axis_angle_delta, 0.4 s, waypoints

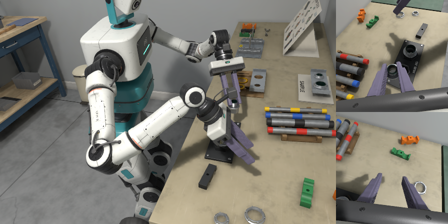R 539 -400 982, 63 -1 -78, -2 -100 0, 55. L 503 -127 981, 23 -62 -75, -94 -34 -1, 26. Base. Camera 455 -1020 1584, -19 79 -58, 98 17 -10

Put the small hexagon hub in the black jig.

right position: 0.0 0.0 0.0
left position: -2.7 -3.6 -4.6; rotation: -0.06 0.07 -1.00 4.4; gripper: 0.0
base: 0.0 0.0 0.0
